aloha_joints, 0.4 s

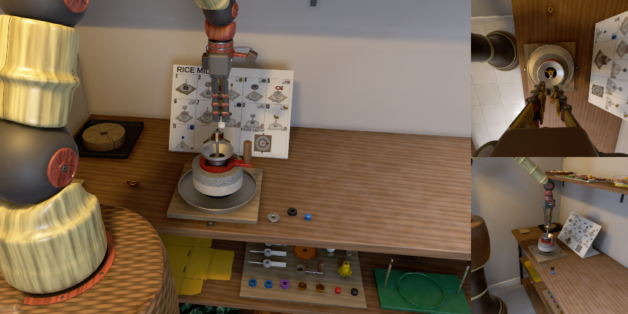R joints 29 24 30 79 0 48 -107, 583 -309 284, 0 0 -100, 98 -21 0, 17. Torso joints 397. Base. Camera -502 -225 840, 84 -9 -54, -11 -99 1
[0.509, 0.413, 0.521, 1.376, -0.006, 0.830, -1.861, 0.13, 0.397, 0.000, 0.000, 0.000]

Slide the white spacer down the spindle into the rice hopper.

[0.471, 0.423, 0.533, 1.379, 0.005, 0.804, -1.830, 0.00, 0.397, 0.000, 0.000, 0.000]
